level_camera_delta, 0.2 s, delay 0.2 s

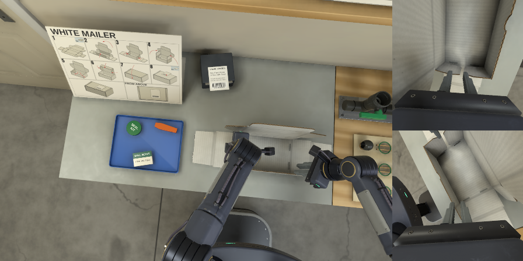R 350 971 15, -37 93 0, 48 19 86, 14. L 139 1002 94, 2 99 17, -11 17 -98, 26. Base. Camera 1078, 0 99 15, 100 0 0

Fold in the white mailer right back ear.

R557504514481548517500 L500511500498500500502
